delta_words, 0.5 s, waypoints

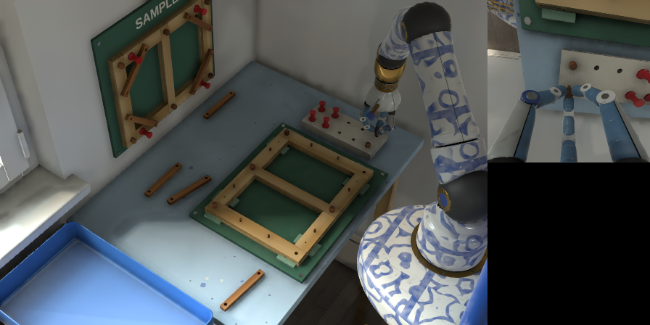R 361 1298 1364, 0 100 1, -51 -1 86, 9, tips 0 -12 146, 11 7 146, -11 6 146. Base. Camera 1352, 0 72 69, 100 0 0

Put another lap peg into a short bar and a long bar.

R left 39 up 9 near 108 cw 4 close 9t500512494i485491491m516491490 B500500500
